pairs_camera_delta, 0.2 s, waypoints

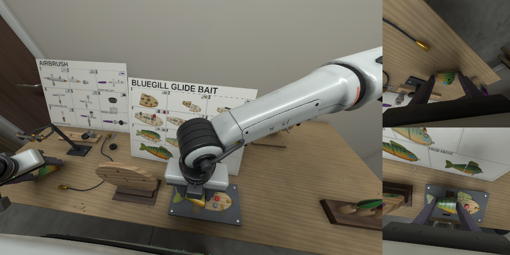R 12 201 385, 0 69 73, 99 10 -9, 65. L -528 152 461, -36 29 89, -76 47 -45, 73. Base. Head 7 46. Camera 459, 0 -69 -72

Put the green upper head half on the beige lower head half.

R: position x=+0 y=+0 z=+0 rotation rx=+0.1 ry=-0.1 rz=+0.0 | L: position x=+0 y=+1 z=+1 rotation rx=-0.1 ry=+0.1 rz=+0.1 | base forward=+0 left=+0 turn_left=+0.0 | head pan=-0.1 tilt=+0.0
